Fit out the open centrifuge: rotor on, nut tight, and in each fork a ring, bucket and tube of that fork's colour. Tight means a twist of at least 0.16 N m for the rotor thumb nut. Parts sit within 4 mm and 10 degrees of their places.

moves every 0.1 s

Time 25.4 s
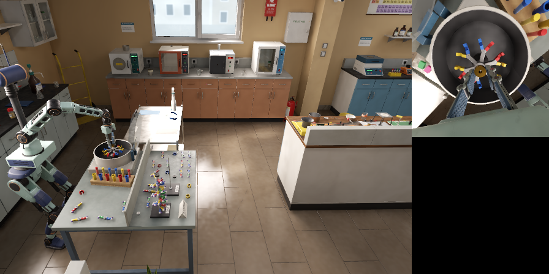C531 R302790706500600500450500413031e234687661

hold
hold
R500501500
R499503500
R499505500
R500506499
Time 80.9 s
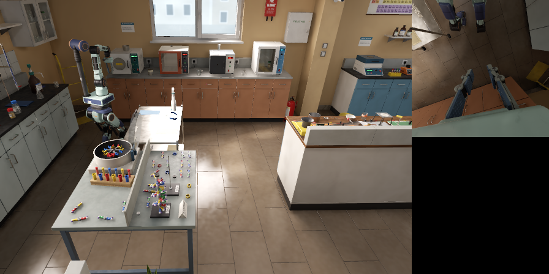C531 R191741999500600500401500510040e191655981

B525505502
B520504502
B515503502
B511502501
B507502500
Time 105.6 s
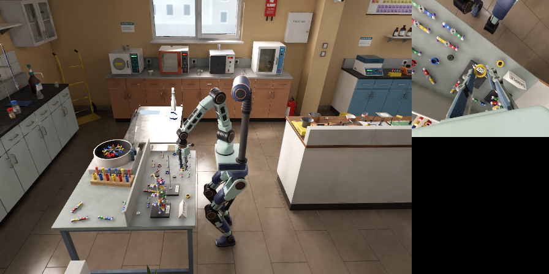C531 R460786629500600499577499436033e520659657

R478436494501514500500
R477438493500515500500
R475438492500515500500
R470441491501514500500
R465445488501514500500
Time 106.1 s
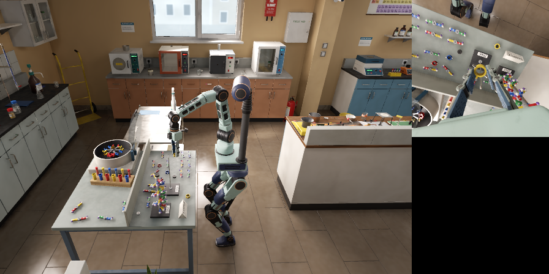C531 R447752626500600500557500418033e523658661

R457454485500513500500
R451463482500512500500e466517466
R452479482500509500500e463521466
R459492485500507501500
R471507491500505501500
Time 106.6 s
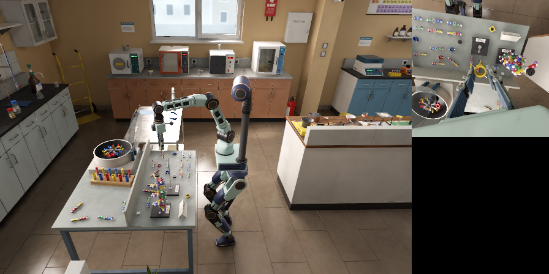C531 R424736617501600500540500408033e506666646

R484517495500503501500
R494514497499502501500
hold
hold
hold
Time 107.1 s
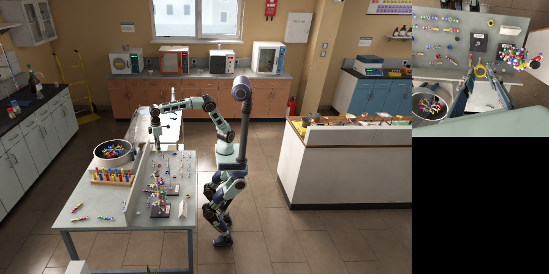C531 R420740616500600500537500407033e503668644

B501500500
B509503499
B523507497
B538512495
R497502499501500499500 B547514494
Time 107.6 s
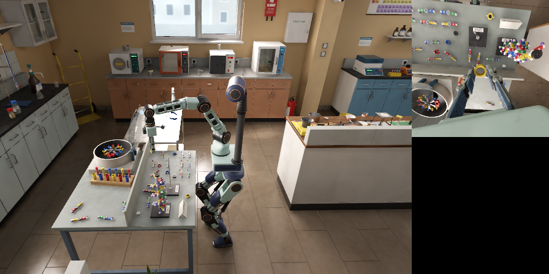C531 R408740613500600500536500407033e495668642

B548515495
B541513496
B529509497
R502499501 B513503498
hold
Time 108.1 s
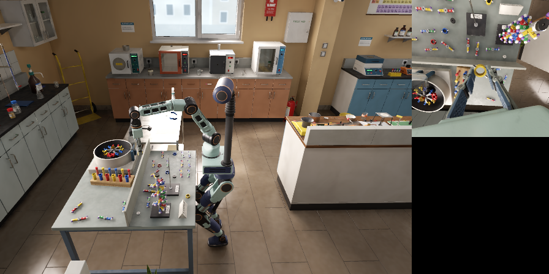C531 R391741609501600500535500406033e475669635

hold
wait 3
R500500500
hold
hold
hold
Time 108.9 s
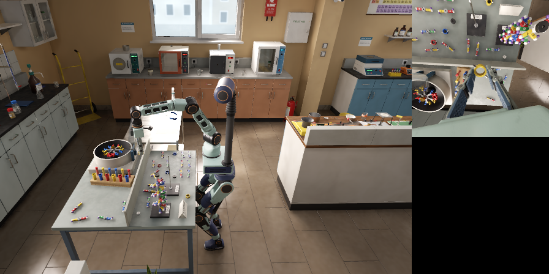C531 R392741609500600500535500406033e476669636

R497492499500501500500
R492486498500502500500
R483494497500503500500
R475511495500503500500
R472531493500505500500
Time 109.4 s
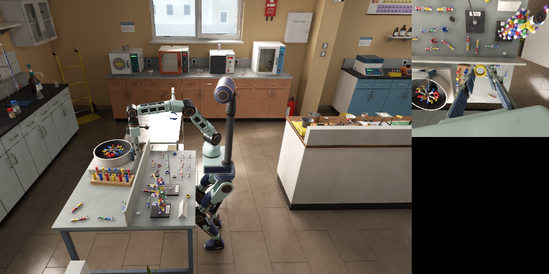C531 R385739608500600500531500405033e469673633

R473546492500506500500
R475553492500508501500
R475554492499508501500
R474555493499509501500
R474555493499510501500
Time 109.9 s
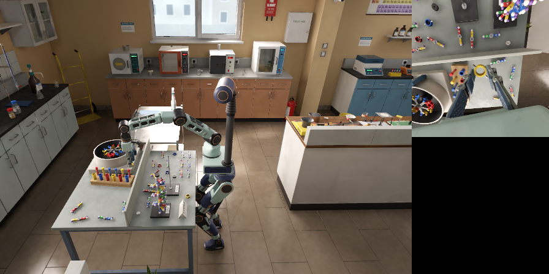C531 R371766604501600500518500402033e455688627

R476556493500510501500
R479557494500509501500e479536489
R482559495500509501500e482536490
R485558496499509501500e483534493
R487558497499509501500
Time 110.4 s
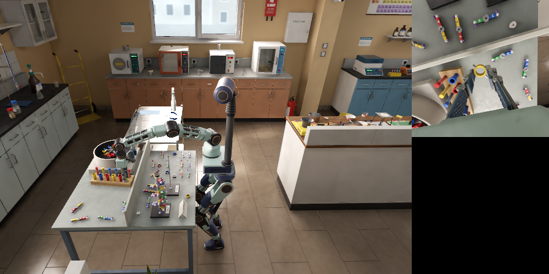C531 R361797601501600500500500400033e443707623

R489560498500509501500
R492559498500507501500
R494555498499506501500
R496544499499505501500
R498531499500503500500
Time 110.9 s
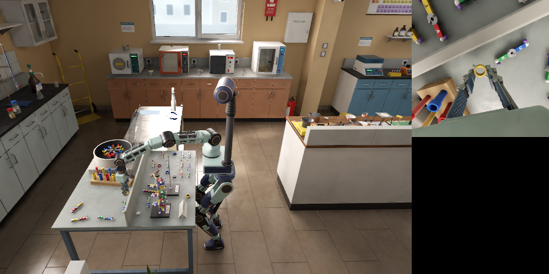C531 R357827601500600500487500401033e436726622

R499515500
R500504500
hold
hold
R500501500
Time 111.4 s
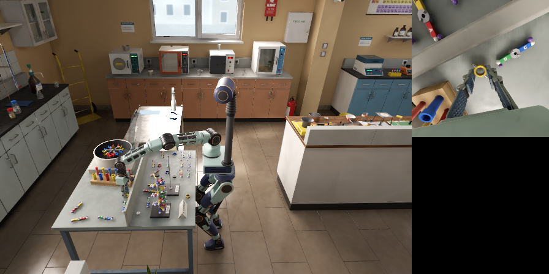C531 R357831600500600500486500401033e435729622

R500503500
R500505501
R500505500
R500505500
R500500500
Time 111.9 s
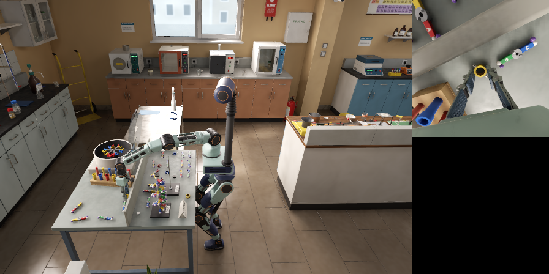C531 R357833601500600500486501401033e435731622

hold
hold
hold
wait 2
R500500500500500500513
hold
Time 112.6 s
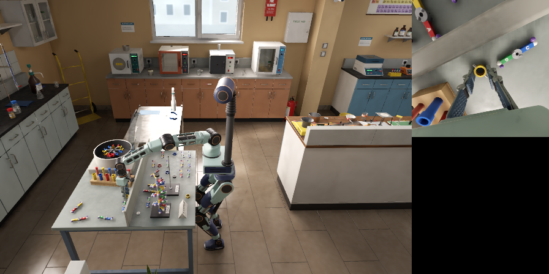C531 R357833601500600500486501401034e435731622

hold
hold
hold
R500492501
R500479502500501501500
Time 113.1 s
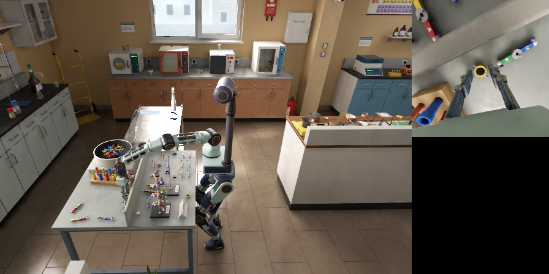C531 R357832601500600500486501401046e435730622

R500464511500502502500
R501455524500504502500
R502450537501506503500
R504452543501507504500
R506455548501507505500
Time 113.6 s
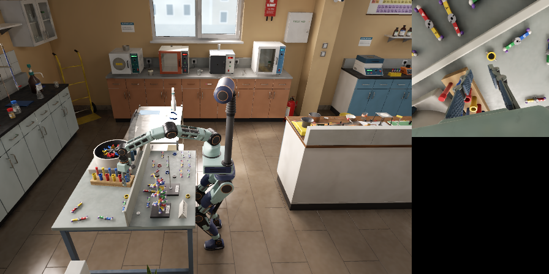C531 R358808615494600501478500402046e442706625

R510459552502507505500
R515465553502508504500e524460512
R520471555503509505500
R526481556503509505500
R532490555503509505500
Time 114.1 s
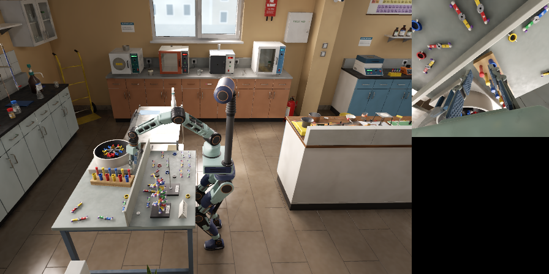C531 R367791644484599505463499407046e456683633

R537500553503509505500
R541509550503509504500
R541519549503509504500
R537527547503509504500
R533533547504508504500
